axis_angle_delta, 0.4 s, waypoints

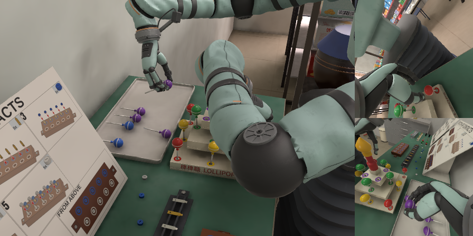R 494 -170 939, -51 -12 -85, 33 89 -32, 18, tips 13 24 104, 20 54 105, 5 55 105. L 291 24 922, 9 -17 -98, 98 20 6, 29, tips 12 -18 105, 20 -60 105, 5 -59 105. Base. Camera 403 713 1398, 6 -84 -54, -100 -8 2

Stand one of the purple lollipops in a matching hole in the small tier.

right position: -2.8 3.2 3.6; rotation: 0.11 0.95 0.29 11.5; gripper: 0.4; thumb: 0.0 1.1 -0.3; index: -0.1 -0.4 -0.2; middle: 0.0 -0.7 -0.3
left position: 0.4 -0.5 9.3; rotation: 0.22 -0.96 0.17 14.6; gripper: 3.2; thumb: 0.1 0.1 0.0; index: 0.0 -0.2 0.0; middle: 0.0 -0.2 0.1
base: 0.0 0.0 0.0
